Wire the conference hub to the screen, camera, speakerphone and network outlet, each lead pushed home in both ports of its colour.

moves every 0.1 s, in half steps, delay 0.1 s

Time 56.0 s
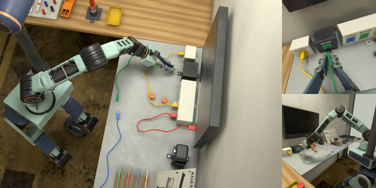C569 R553917452577563488484500401010e462810411

R500500500
hold
R502500499
R508502500
R516504497
R524506497498498499500
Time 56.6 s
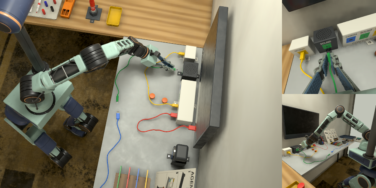C569 R553917451577563488484500401010e463811411

R528506496
R523504500
R516502499
R514498498
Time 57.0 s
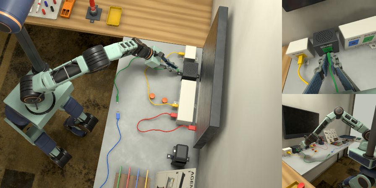C569 R559918451577562487485499401010e464814411

R515500496
R519498494499500498500
R521496494501500496500
R522494489
